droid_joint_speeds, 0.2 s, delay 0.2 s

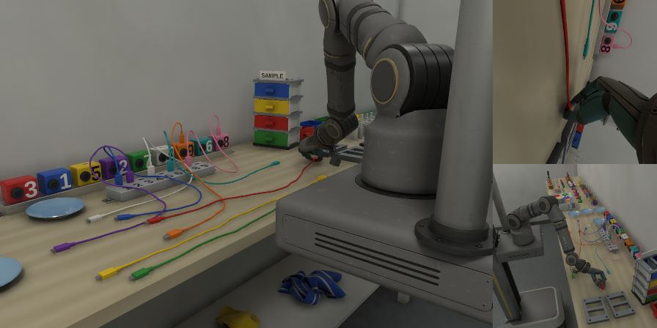R joints 33 56 -18 99 -28 -39 -33, 465 -405 12, 18 -74 -65, 97 23 0, 5, tips 12 27 105, 13 52 107, 5 36 63. Torso joints 535. Base. Camera -169 653 326, 62 -74 -26, -76 -65 0

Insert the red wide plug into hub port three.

[-0.30, -0.69, 0.15, 0.68, 0.80, 0.02, 0.21, 1.00, 0.000, 0.000, 0.000, -0.003, 0.013, 0.002, 0.000, 0.000, -0.006, 0.000, 0.000, 0.000, 0.00]
